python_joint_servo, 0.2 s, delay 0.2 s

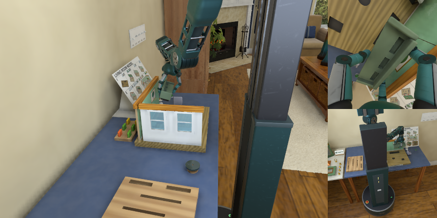R joints 60 27 73 -23 -111 -70, 301 -387 178, 26 3 -96, 96 5 26, 87, tips 0 -40 154, 50 29 153, -50 29 153. Torso joints 838. Base. Camera 87 760 631, 18 -88 -44, -98 -18 -5
arm.servo_j([1.042, 0.479, 1.276, -0.405, -1.943, -1.216])
arm.gripper.move(0.087)
arm.move_thumb(0.000, -0.040, 0.154)
arm.move_index(0.050, 0.029, 0.153)
arm.move_middle(-0.050, 0.029, 0.153)
torso.move(0.838)
base.move(0.000, 0.000, 0.000)

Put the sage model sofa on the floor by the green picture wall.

arm.servo_j([0.935, 0.432, 1.068, -0.370, -1.821, -0.961])
arm.gripper.move(0.072)
arm.move_thumb(0.000, -0.020, 0.148)
arm.move_index(0.039, 0.022, 0.152)
arm.move_middle(-0.039, 0.022, 0.152)
